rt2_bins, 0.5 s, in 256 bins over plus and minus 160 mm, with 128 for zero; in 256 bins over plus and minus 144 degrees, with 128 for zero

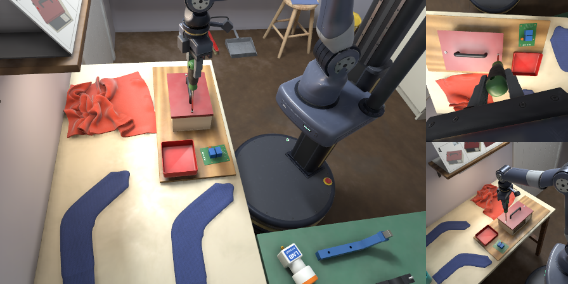R 489 -160 281, 0 -1 -100, 8 100 -1, 32. Base. Camera 857 418 843, -38 -47 -80, -83 55 8

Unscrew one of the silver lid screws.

0 131 128 126 128 128 176 253 128 128 128
